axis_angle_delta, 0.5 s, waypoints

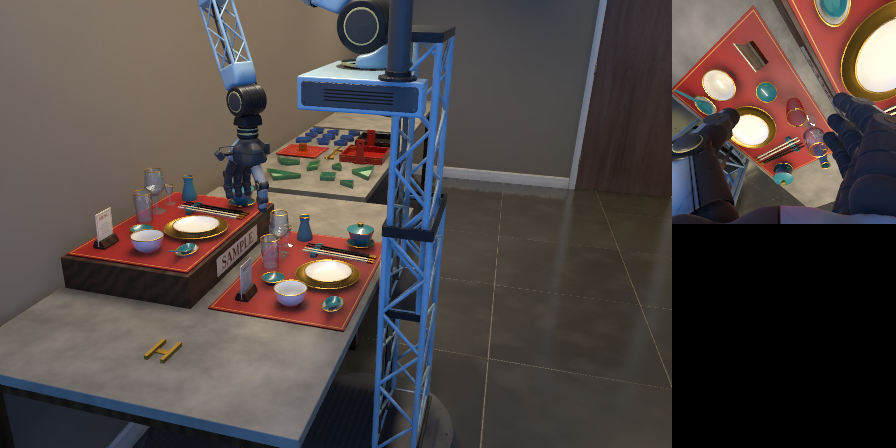R 371 86 269, 1 0 -100, 78 -62 0, 120, tips 0 -72 176, 30 71 178, 0 71 178, -30 71 178. Base. Camera -301 1575 826, 25 -90 -37, -96 -27 2

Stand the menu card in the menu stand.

done
